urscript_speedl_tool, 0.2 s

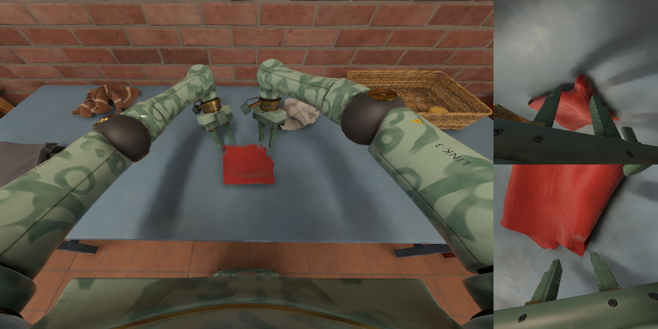R 73 453 413, 1 96 -28, -62 22 75, 44. L -79 456 402, 28 87 -41, 73 9 68, 44. Base. Head 0 56. Camera 497, 0 83 56, 100 0 0

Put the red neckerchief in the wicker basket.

speedl(in_tool([-0.005, -0.017, -0.041, -0.20, -0.14, -0.01]), a=5) # right
rq_move(166) # right
speedl(in_tool([-0.013, -0.012, -0.050, -0.26, 0.25, 0.08]), a=5) # left
rq_move(168) # left
set_base([0.000, 0.000, 0.00])
set_head([0.00, 0.00])
